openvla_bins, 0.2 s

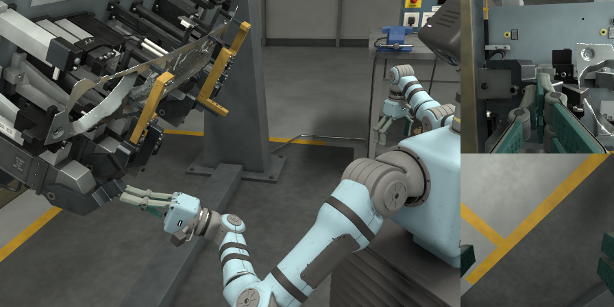R 570 -49 1484, 5 90 43, -88 24 -41, 120. L -217 93 910, -93 -35 -15, 37 -77 -51, 0. Camera 1373, -5 -90 -43

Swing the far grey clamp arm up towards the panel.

128 128 128 128 128 128 255 130 134 131 127 129 127 0
